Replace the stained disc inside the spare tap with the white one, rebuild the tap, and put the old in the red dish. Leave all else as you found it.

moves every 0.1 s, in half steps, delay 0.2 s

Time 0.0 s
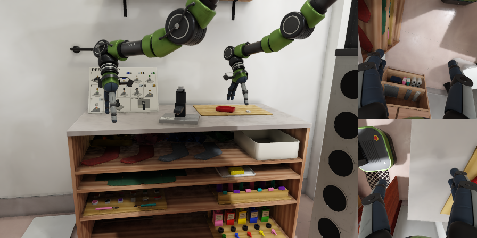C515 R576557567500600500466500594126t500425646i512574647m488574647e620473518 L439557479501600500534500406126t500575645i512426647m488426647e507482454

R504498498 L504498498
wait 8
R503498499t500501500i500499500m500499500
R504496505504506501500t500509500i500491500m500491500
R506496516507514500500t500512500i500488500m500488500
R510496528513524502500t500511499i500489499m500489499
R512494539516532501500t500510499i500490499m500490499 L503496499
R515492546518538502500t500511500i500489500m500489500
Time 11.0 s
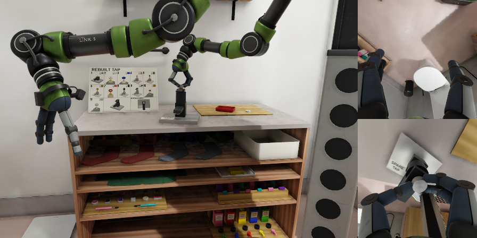C515 R503545586503600502587496550016t500485626i512518630m488519630e584491539 L428557398500600500581500442126t500575645i512426647m488426647e497482415

Rt500512494
Rt500511495i500487493m500486492
hold
R503492499t500511495
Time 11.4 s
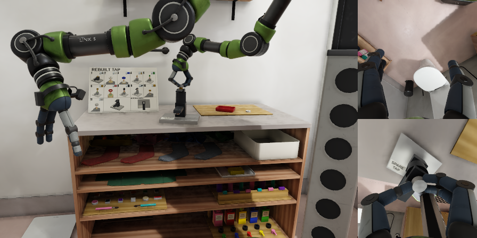C515 R503545586503600502587496550016t500485626i512518630m488518630e584491539 L428557398500600500581500442126t500575645i512426647m488426647e497482415

R504482501i500488493
R513474509500502500500t500511495
R533472522500506500500
R559484541500514500500
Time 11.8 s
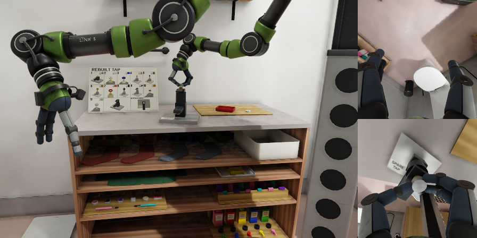C515 R504542587503600502587496549017t500484627i512518630m488518630e584491539 L428557398500600500581500442126t500575645i512426647m488426647e497482415

R584504558499518502500
R602520570499522502500
R609530574499524502500t500510496m500487493
R610534577500524500500
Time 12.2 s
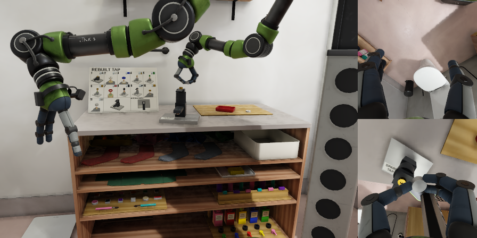C515 R515542594503600501591497542017t500484627i512518630m488518630e591493540 L428557398500600500581500442126t500575645i512426647m488426647e497482415

R609538574500524500500
R606544572500524500500
R599552568502522501500
R587558560502518501500i500489494
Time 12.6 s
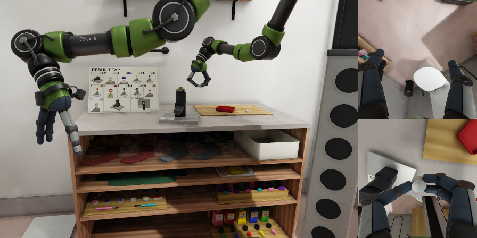C515 R535549609502600500596498527017t500484628i512517630m488518630e598495541 L428557398500600500581500442126t500575645i512426647m488426647e497482415

R572562550502516501500t500510496m500488493
R557566537500512500500
R542572528501510498500
R527578518
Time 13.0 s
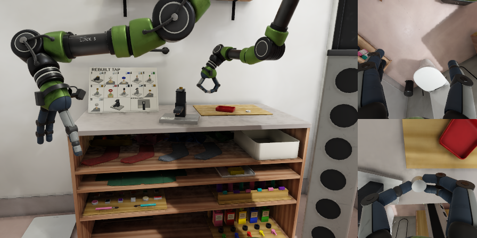C515 R546559616502600500598498519017t500483628i512517630m488518630e602495543 L428557398500600500581500442126t500575645i512426647m488426647e497482415

R516582508
R508586503
R504586501t500509496i500490494
R503578499
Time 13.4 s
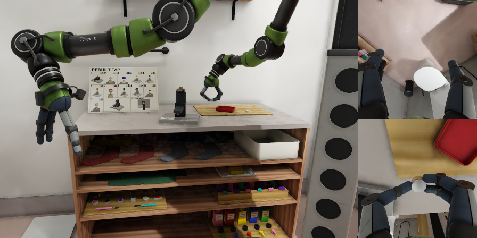C515 R549572618503600500599497517017t500483628i512517630m488518630e602493546 L428557398500600500581500442126t500575645i512426647m488426647e497482415

R503566499
R503548499
R503534499
R503520499t500504498i500495497m500494496
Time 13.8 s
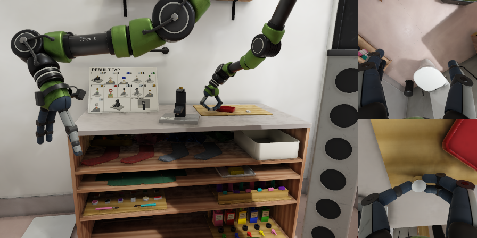C515 R549584619503600500599497517017t500483628i512517630m488518630e600491551 L428557398500600500581500442126t500575645i512426647m488426647e497482415

R501512498t500499500i500499500m500499500
Rt500499500i500502500m500501500
Rt500498500i500503500m500503500
Rt500497500i500504500m500504500
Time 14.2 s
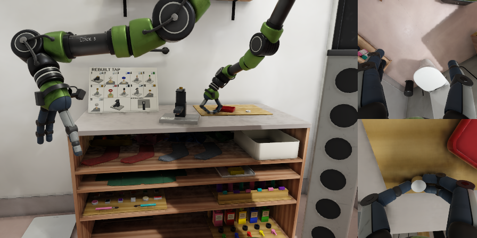C515 R549587619503600501599497517019t500482628i512518630m488519630e599490553 L428557398500600500581500442126t500575645i512426647m488426647e497482415

Rt500494500i500506500m500506500
Rt500492501i500504500
Rt500492502m500502500
R503498499t500493502
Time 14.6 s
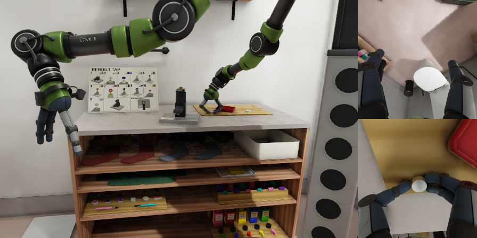C515 R549587619503600501599497517029t500477628i512524630m488524630e599490553 L428557398500600500581500442126t500575645i512426647m488426647e497482415

R503488499t500495502
R501472498t500496502
R498444496500502500500t500499501
R492416490499504502500t500504500i500496500m500496500
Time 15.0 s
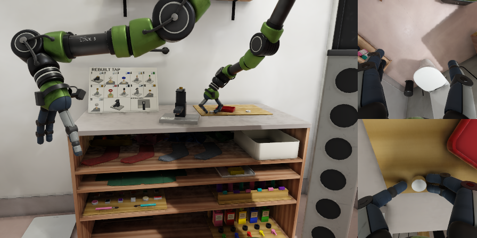C515 R549586619503600501599497517036t500471630i512524630m488525630e599490552 L428557398500600500581500442126t500575645i512426647m488426647e497482415

R474398478499510502500t500506499i500495500m500495500
R453394462500518500500t500506499
R430398449500524500500t500505499i500497500m500496500
R419406442500528500500t500503500i500500501m500500501
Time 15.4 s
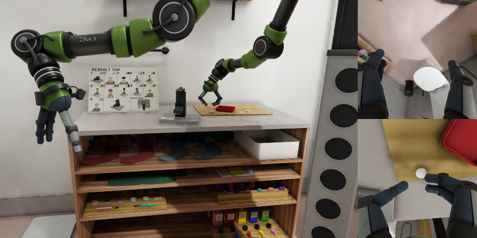C515 R545571616502600500599498512027t500476629i512520630m488521630e602495543 L428557398500600500581500442126t500575645i512426647m488426647e497482415

R412414437501530503500t500505498i500496499m500496499
R410420433501532503500t500502500i500499500m500499500
R406422431501534503500t500505498i500496498m500496498
R406424431499534502500t500499501i500500501m500500501
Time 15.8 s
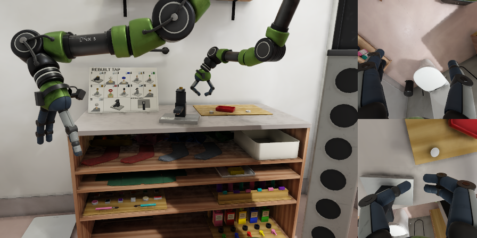C515 R531556606502600501600498495020t500481628i512518630m488518630e600497536 L428557398500600500581500442126t500575645i512426647m488426647e497482415

R405424433498534503500t500499502i500501501
R405426433499534504500t500499502m500501501
R410440436501532503500i500501500
R419458442501528503500
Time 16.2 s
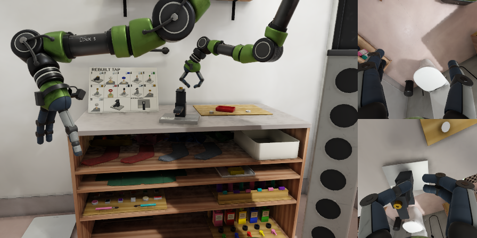C515 R515543595501600500597499476020t500481630i512518631m488518631e596496532 L428557398500600500581500442126t500575645i512426647m488426647e497482415

R444486458499520502500
R469508477
R492516490
R501510498
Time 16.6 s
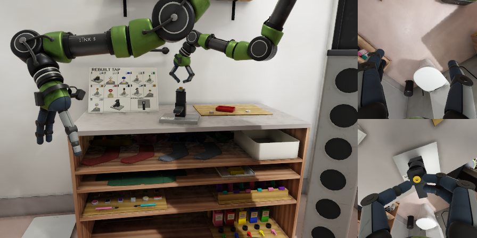C515 R504539587500600500593500463019t500481630i512518631m488518631e591495531 L427557398501600500581500442126t500575645i512426647m488426647e497482415

hold
hold
hold
hold
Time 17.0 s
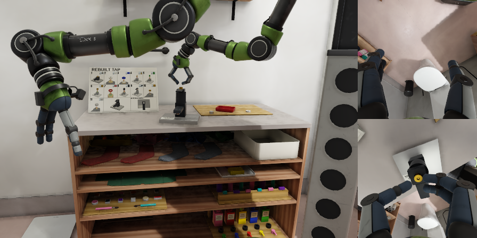C515 R503541586500600500593500463019t500481630i512518631m488518631e591495531 L428557398500600500581500442126t500575645i512426647m488426647e497482415

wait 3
R503506499
R503514499
R503522499
R503526499
R503524499
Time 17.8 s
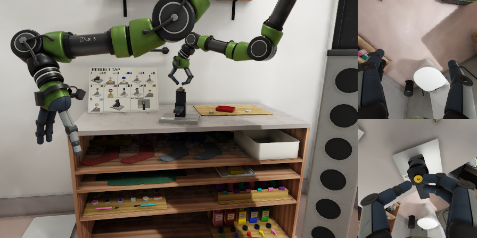C515 R503542586500600500593500463019t500481630i512518631m488518631e591495531 L428557398500600500581500442126t500575645i512426647m488426647e497482415

R503520499t500505500i500496500m500496500
Ri500495500m500495500
R502506501t500506500i500495500m500495500
Ri500495500m500495500
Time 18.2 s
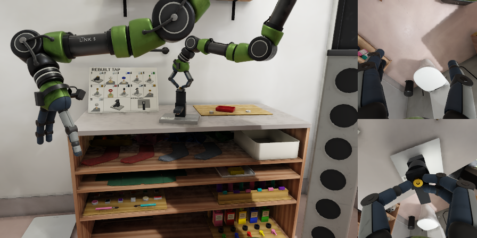C515 R503546586500600500593500463015t500484630i512516631m488516631e591496530 L428557398500600500581500442126t500575645i512426647m488426647e497482415

Rt500505497i500497498m500497498
R504502501500490500500t500511492i500492495m500492495
R503502499500478500500t500514489i500489493m500490493
R503500499500466500500t500512491m500491494
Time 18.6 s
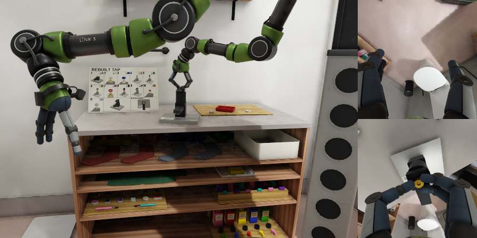C515 R503546586500600500593500463008t500487629i512514631m488512631e591496530 L428557398500600500581500442126t500575645i512426647m488426647e497482415

R502500501500456500500t500513492i500488494m500489494
R502500501499448502500t500513492i500487493m500488493
R502500501499442502500t500514492i500486493m500487493
R502500501499438502500
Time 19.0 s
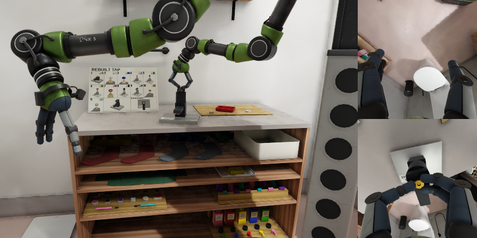C515 R503547586501600500599499486007t500489627i512513630m488512630e590495532 L428557398500600500581500442126t500575645i512426647m488426647e497482415

R502500501499434502500
R501500498499428502500t500513492
R501500498499422502500
R503500499499408502500
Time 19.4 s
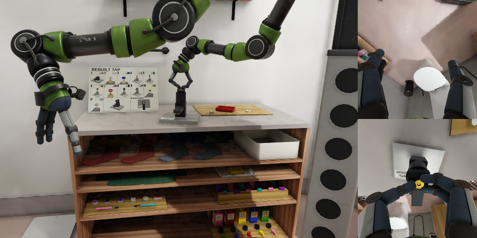C515 R503547586501600500598499517007t500489628i512513630m488513630e588493536 L428557398500600500581500442126t500575645i512426647m488426647e497482415

R503500499499392502500t500512493i500487493m500488493
R503500499499380502500t500511493i500488493
R501500498499376502500
R501500498497388501500m500489494
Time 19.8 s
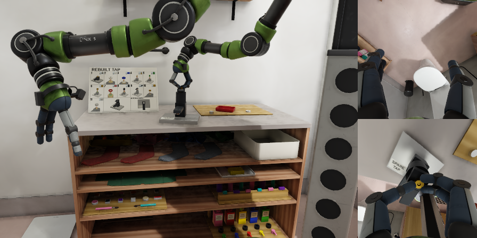C515 R503547586501600501575499566007t500489628i512513630m488512630e582488542 L428557398500600500581500442126t500575645i512426647m488426647e497482415

R502500497497408501500t500509495i500491495m500491496
R504500498497442501500t500503499i500497499m500497499
Rt500499500i500501500m500501500
R503500499498492499500t500498500i500502500m500502500
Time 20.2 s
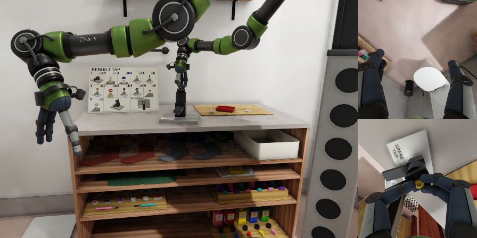C515 R503546586500600501524499597007t500489628i512513630m488512630e574482548 L428557398500600500581500442126t500575645i512426647m488426647e497482415

Rt500497499i500504500m500504500
Rt500497500i500504500m500504500
Rt500497500i500502500
Ri500501500
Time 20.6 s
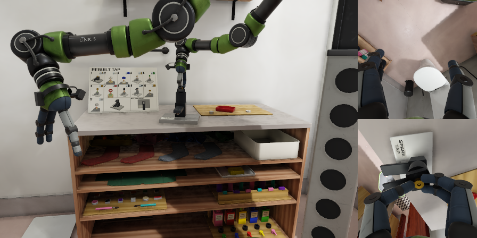C515 R503547585500600500517500598013t500485628i512516630m488515630e573481548 L428557398500600500581500442126t500575645i512426647m488426647e497482415

hold
hold
R503500499500540500500t500499500
R503500499500580500500t500498501
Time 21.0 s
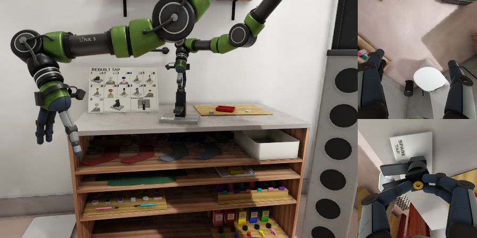C515 R503547586500600500517500598017t500483628i512518630m488517630e573481548 L428557398500600500581500442126t500575645i512426647m488426647e498482415

R504500501500610500500
R504500501499620502500
R504500501501622503500t500498501
R502500501501624503500
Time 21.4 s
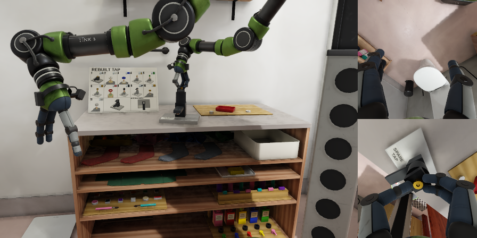C515 R503547586501600500564500577018t500482629i512518630m488517630e581487543 L428557398500600500581500442126t500575645i512426647m488426647e498482415

R502500501502624501500
R502500501500624500500t500503501i500496500m500497500
R502500501502624501500t500504501m500496501
R502500501501614503500t500504501i500496501m500496501
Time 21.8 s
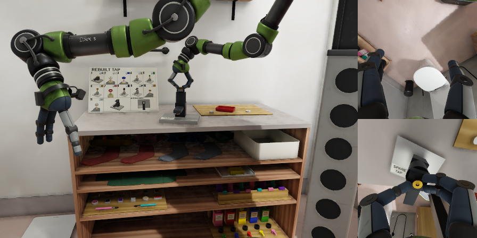C515 R503547586501600500599499517018t500482629i512517630m488517630e588493535 L428557398500600500581500442126t500575645i512426647m488426647e497482415

R502502501502560504500t500502499i500498499m500498499
R503502502502498501500t500506496i500495497m500496497
R504502501502438501500t500508494i500494496m500495496
R503500499500406500500t500503498i500497498m500498499
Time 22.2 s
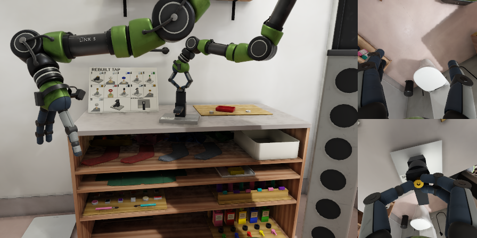C515 R503547586500600500597500475010t500486628i512514630m488513629e591495531 L428557398500600500581500442126t500575645i512426647m488426647e497482415

R503500499500388500500t500503498i500496498
R503498499500382500500t500505498i500494498m500497499
R503498499499380502500t500507497i500493497m500495498
R503498499499380502500t500508495i500492496m500494497
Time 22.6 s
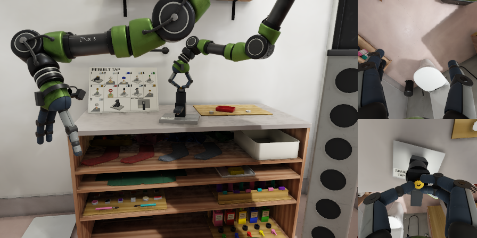C515 R504547586501600501595499532008t500487627i512513630m488512629e587493537 L428557398500600500581500442126t500575645i512426647m488426647e497482415

R503500499499380502500
R503500499497384501500t500509496i500491496m500493497
R503498499497396501500t500508496
R503498499497418501500t500506497i500493497m500495498
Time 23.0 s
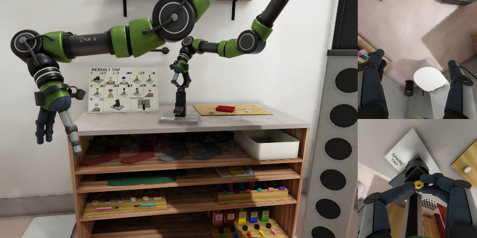C515 R504547586500600501553499585008t500488627i512513629m488512629e579486544 L428557398500600500581500442126t500575645i512426647m488426647e497482415

R503498499497468501500t500502499i500498499m500498499
R501500498499520502500t500499500i500501500m500501500
R503500499500568500500t500498500i500502500m500502500
R502500501500598500500t500497499i500503500m500503500
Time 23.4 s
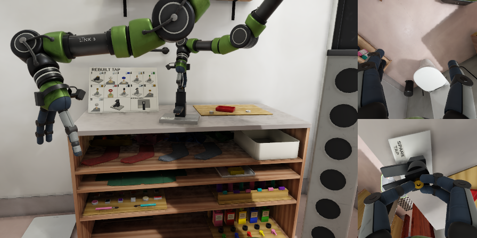C515 R504547586500600500527500596009t500487628i512513630m488512629e575483547 L427557398501600500581500442126t500575645i512426647m488426647e497482415

R503498502500612500500i500503500
R502498501499618502500
R502498501501618503500
R502498501501618503500
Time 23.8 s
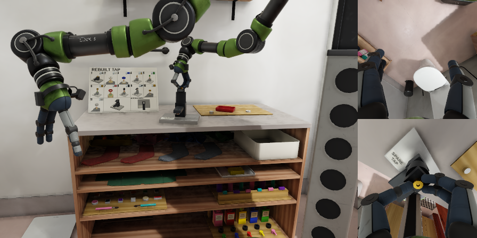C515 R504547586501600500576499565015t500484627i512516630m488515629e583489541 L428557398500600500581500442126t500575645i512426647m488426647e498482415

R502498501501618503500
R503498499501616503500t500501503i500497501m500498502
R503498499501604503500t500502503i500496501
R500498500501582503500t500498502i500499501m500500501
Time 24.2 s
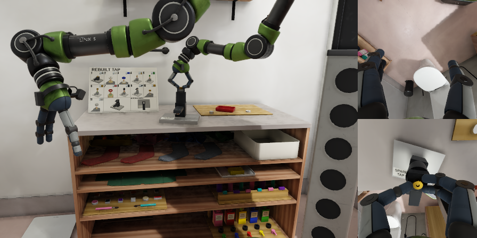C515 R504547586501600500600499502015t500484627i512516630m488515630e590494534 L428557398500600500581500442126t500575645i512426647m488426647e497482415

R502500501500534500500t500506496i500495497m500495497
R503502499500480500500t500512492i500491495m500490495
R503502499500432500500t500512493i500491495m500490495
R503500499500402500500
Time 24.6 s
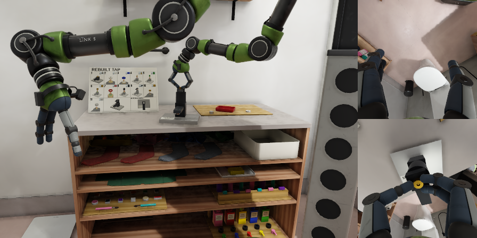C515 R503547586500600500597500474008t500487627i512513629m488512629e591495531 L428557398500600500581500442126t500575645i512426647m488426647e497482415

R501500498499388502500t500509495
R501500498499382502500t500508496
R501500498499380502500i500492497m500492497 L502498501
R503500499499380502500
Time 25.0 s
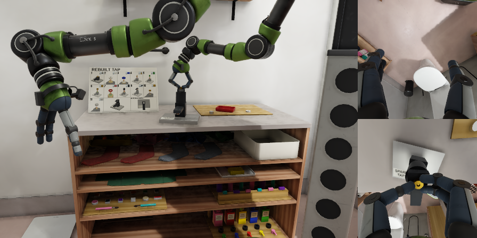C515 R504547586501600501595499532008t500487627i512513629m488512629e587493537 L428557398500600500581500442126t500575645i512426647m488426647e497482415

R503500499497380501500t500507496i500493497m500493497
R503500499497382501500t500507497
R504500498497394501500
R504500498497416501500t500505498i500495498m500495498
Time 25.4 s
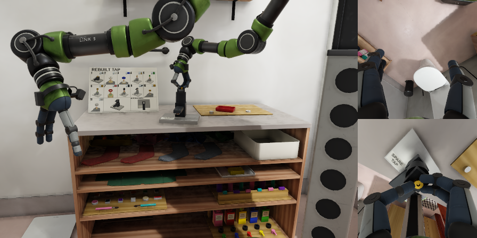C515 R504547586500600501554499584008t500487627i512512630m488512629e579486544 L428557398500600500581500442126t500575645i512426647m488426647e497482415

R504500498497466501500t500502499i500498499m500498499
R503500499498520499500t500500499i500501500m500501500
R503500499498568499500t500498499i500502500m500502500
R503500499498598499500t500497499i500504500m500503500
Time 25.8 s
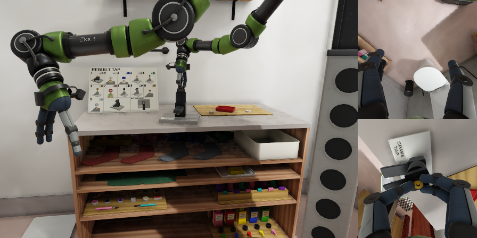C515 R504547586500600500532500595009t500486627i512513630m488512630e575483547 L427557398500600500581500442126t500575645i512426647m488426647e497482415

R502500501499612502500
R502498501499618502500t500498500m500502500
R502498501501618503500
R503498499501618503500t500501500
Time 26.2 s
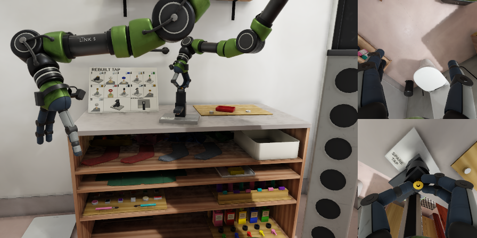C515 R503547586501600500577500564015t500483627i512516629m488515630e583489541 L428557398500600500581500442126t500575645i512426647m488426647e497482415

R503498499502618501500
R503498499502616501500t500501503i500497501m500497501
R502498501501604503500t500502503i500496501
R502500501501582503500t500506497i500495498m500495498
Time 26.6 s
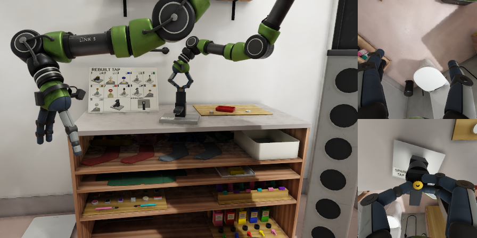C515 R504547586501600500600499502014t500484628i512516630m488515630e590494534 L428557398500600500581500442126t500575645i512426647m488426647e497482415

R502500501499532502500t500514489i500489493m500489493
R503500499500480500500t500510492i500493495m500492495
R503498499500432500500t500508496i500492497m500492497
R501498498500404500500t500509496i500491496m500491496
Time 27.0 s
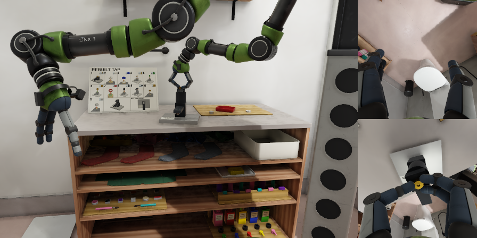C515 R504547586500600500597500474008t500488626i512513629m488512629e591495531 L428557398500600500581500442126t500575645i512426647m488426647e497482415

R500498500499388502500i500490496m500490496
R500500500499382502500
R501500498498380503500t500508496i500492496m500491496
R501500498498378503500t500507496m500492496
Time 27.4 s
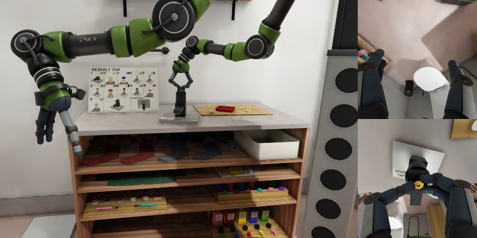C515 R504547586501600501595499531007t500487627i512512630m488512630e587493537 L428557398500600500581500442126t500575645i512426647m488426647e497482415

R501500498497378501500t500506497i500494497m500493497
R504500498497382501500m500494497
R504500498497394501500t500505497i500495497
R504500498497412501500t500504498i500496498m500496498
